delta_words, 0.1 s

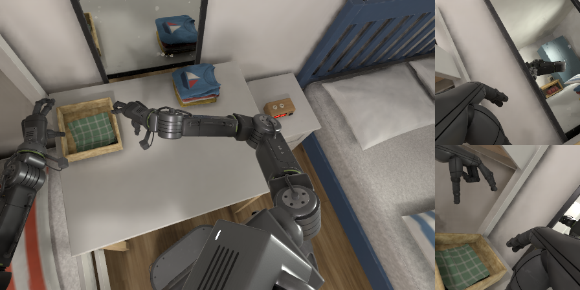R -178 771 397, -40 91 10, -72 -37 59, 81, tips 13 -10 103, 20 88 105, 6 89 105, -8 34 55, -18 33 49. L -362 729 370, 11 69 71, 24 68 -70, 81, tips 13 11 103, 20 -89 104, 6 -90 105, -9 -34 55, -18 -32 50. Base. Camera 1748, 14 91 39, 99 -15 0

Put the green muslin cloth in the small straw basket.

R left 2 down 1 tipaway 0t500500500i500501500m500501500r500500500l500500500 L left 3 down 1t500500500i500500500m500500500r500500499l500500500 B490488500
